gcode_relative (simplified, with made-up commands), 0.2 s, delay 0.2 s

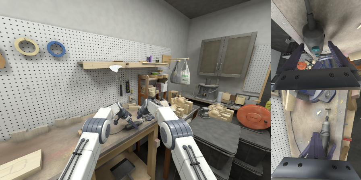R 993 34 75, 59 32 -74, -60 -45 -67, 0. L 964 69 21, 38 -45 -81, 78 63 2, 80. Camera 253 6 506, 97 7 -25, 7 -100 0

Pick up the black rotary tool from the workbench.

G4 P0
